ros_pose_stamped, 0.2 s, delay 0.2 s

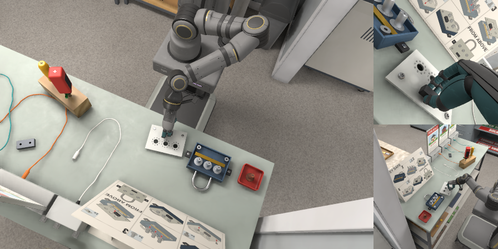R 436 94 28, 9 1 -100, 99 11 9, 9, tips 12 26 104, 19 47 106, 3 49 106. Base. Camera 779 216 990, -39 -7 -92, -39 92 9
pose: {position: {x: 0.4358, y: 0.0943, z: 0.0277}, orientation: {x: 0.666, y: 0.745, z: 0.032, w: 0.031}}
gripper: {position: 0.0089}
thumb: {thumb_x: 0.0124, thumb_y: 0.0262, thumb_z: 0.1045}
index: {index_x: 0.0191, index_y: 0.0470, index_z: 0.1060}
middle: {middle_x: 0.0034, middle_y: 0.0486, middle_z: 0.1059}
base: {forward: 0.0000, left: 0.0000, turn_left: 0.000}

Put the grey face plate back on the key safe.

pose: {position: {x: 0.4385, y: 0.1253, z: 0.0808}, orientation: {x: 0.674, y: 0.738, z: 0.034, w: 0.033}}
gripper: {position: 0.0000}
thumb: {thumb_x: 0.0154, thumb_y: 0.0422, thumb_z: 0.0995}
index: {index_x: 0.0171, index_y: 0.0340, index_z: 0.1010}
middle: {middle_x: 0.0037, middle_y: 0.0430, middle_z: 0.1034}
base: {forward: 0.0000, left: -0.0002, turn_left: 0.000}
